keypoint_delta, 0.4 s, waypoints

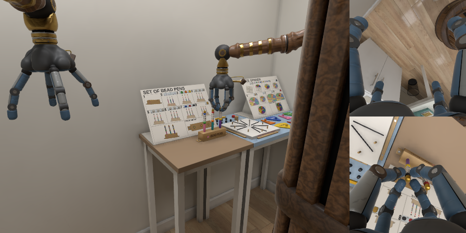R 243 264 1044, 0 100 0, -97 0 -24, 20, tips 0 -20 179, 20 0 179, 0 20 179, -20 0 179. L -359 135 587, 0 100 0, 79 0 62, 195, tips 0 110 179, 110 0 179, 0 -110 179, -110 0 179. Base. Camera 1225, -1 28 96, 100 2 0

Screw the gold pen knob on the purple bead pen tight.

R501499500479500532518500470t500500501i501500501m500500500 L500500500 B500500500
